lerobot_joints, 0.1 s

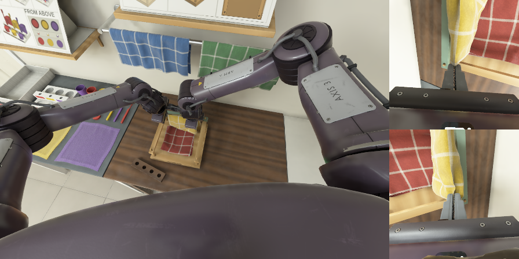R joints 91 10 -127 86 -55 -21 97, 538 -66 947, 39 -11 -91, 86 -31 40, 2. L joints 70 26 -95 80 -52 -29 25, 587 71 946, 40 -9 -91, -86 31 -40, 2. Torso joints 888. Base. Head -8 60. Camera 124 -8 1582, 49 -7 -87, -14 -99 0
{"right_j1.pos": 91.2, "right_j2.pos": 9.5, "right_j3.pos": -126.9, "right_j4.pos": 86.4, "right_j5.pos": -54.6, "right_j6.pos": -20.8, "right_j7.pos": 97.4, "right_grip.pos": 2, "left_j1.pos": 70.2, "left_j2.pos": 25.9, "left_j3.pos": -95.0, "left_j4.pos": 79.6, "left_j5.pos": -52.0, "left_j6.pos": -29.2, "left_j7.pos": 24.9, "left_grip.pos": 2, "t1.pos": 887.9, "forward.pos": 0.0, "left.pos": 0.0, "turn_left.pos": 0.0, "pan.pos": -7.9, "tilt.pos": 60.1}

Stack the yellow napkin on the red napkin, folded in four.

{"right_j1.pos": 88.6, "right_j2.pos": 10.2, "right_j3.pos": -125.4, "right_j4.pos": 87.7, "right_j5.pos": -55.5, "right_j6.pos": -25.1, "right_j7.pos": 97.4, "right_grip.pos": 3, "left_j1.pos": 69.2, "left_j2.pos": 27.4, "left_j3.pos": -96.3, "left_j4.pos": 82.6, "left_j5.pos": -50.1, "left_j6.pos": -31.9, "left_j7.pos": 25.7, "left_grip.pos": 3, "t1.pos": 887.5, "forward.pos": 0.0, "left.pos": 0.0, "turn_left.pos": 0.0, "pan.pos": -7.9, "tilt.pos": 60.1}
